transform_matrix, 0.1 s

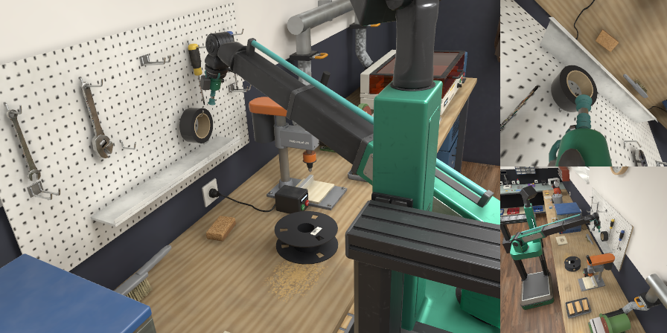R 299 861 454, -1 31 -95, -56 -79 -25, 40. Camera -778 -5 880, 74 51 -43, 53 -84 -10
matrix: 0.826 -0.563 -0.006 0.299 -0.533 -0.786 0.312 0.861 -0.181 -0.255 -0.950 0.454; gripper: 0.040

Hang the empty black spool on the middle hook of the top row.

matrix: 0.827 -0.562 -0.003 0.301 -0.518 -0.765 0.383 0.845 -0.218 -0.315 -0.924 0.455
